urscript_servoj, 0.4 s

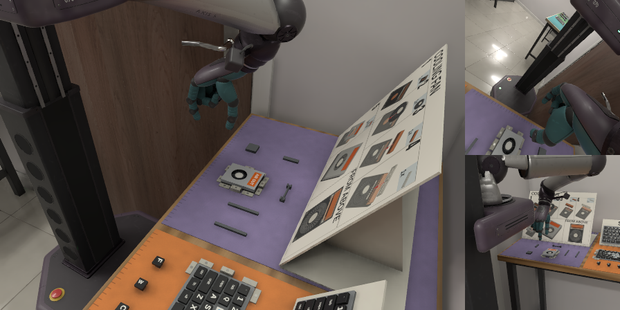R joints 39 92 69 91 -65 94 -134, 418 25 133, 0 0 -100, -100 -5 0, 38, tips 15 11 124, 15 83 125, 6 44 74, -10 40 66, -21 39 60. Torso joints 913. Base. Camera 733 -473 498, -38 70 -61, 87 49 2
servoj([0.6747, 1.6066, 1.2112, 1.5917, -1.1298, 1.6454, -2.3300])
rq_move(155)
set_thumb([0.015, 0.011, 0.124])
set_index([0.015, 0.083, 0.125])
set_middle([0.006, 0.044, 0.074])
set_ring([-0.010, 0.040, 0.066])
set_little([-0.021, 0.039, 0.060])
set_torso([0.913])
set_base([0.000, 0.000, 0.0000])

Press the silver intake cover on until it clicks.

halt
